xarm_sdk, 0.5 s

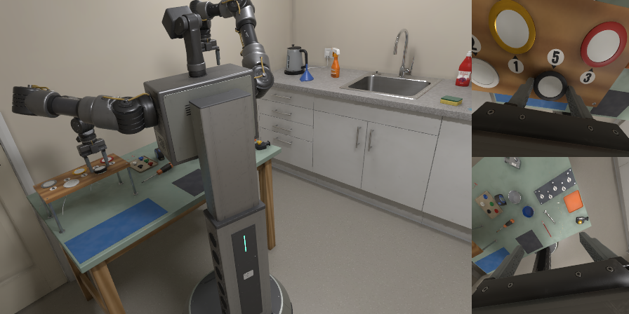R 564 -265 515, 0 0 -100, 0 -100 0, 110. L 438 395 196, -14 -3 -99, 20 -98 0, 63. Base. Camera -1018 415 870, 79 -39 -47, -49 -87 -10
right.set_servo_cartesian([563.7, -265.2, 514.5, 179.9, 0.1, 0.0])
right.set_gripper_position(850)
left.set_servo_cartesian([438.3, 395.1, 196.1, 180.0, 8.1, 11.5])
left.set_gripper_position(491)
base.move(0.0, 0.0, 0.0)

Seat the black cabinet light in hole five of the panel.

right.set_servo_cartesian([563.5, -265.3, 514.6, 179.9, 0.1, 0.0])
left.set_servo_cartesian([438.0, 394.4, 192.1, 179.9, 0.8, 11.4])
left.set_gripper_position(406)
base.move(-0.2, 0.0, 0.0)
